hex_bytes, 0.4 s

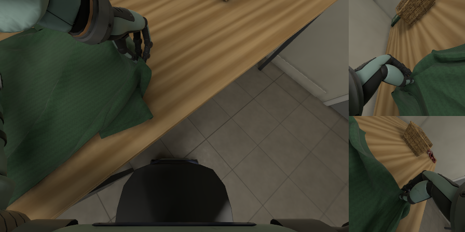R -79 216 207, 0 100 0, 66 0 75, 0, tips 13 30 104, 18 42 106, 3 42 107. L -282 217 448, 0 100 0, -53 -1 -85, 1, tips 11 -30 105, 18 -43 106, 3 -43 107. Base. Head 0 48. Camera 293, 0 96 29, 100 0 0

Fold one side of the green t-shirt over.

77089A63B7F77FA5F1FFF8008008008008008008008008007D5A096448057FE67CFFF800800800800800800800800800800800800800800
